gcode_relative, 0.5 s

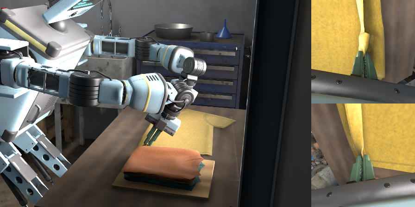R 552 -187 24, -50 -5 -86, 86 8 -50, 4. L 576 104 37, -39 -3 -92, -86 38 35, 4. Base. Camera 863 -1347 575, -23 92 -32, 97 24 1

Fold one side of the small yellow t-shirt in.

T1 G91 G1 X5.0 Y0.4 Z-0.8 A0.0 B0.9 C0.0 S2.5
T2 G91 G1 X-13.9 Y-0.7 Z-5.6 A-0.4 B2.1 C0.1 S3.6
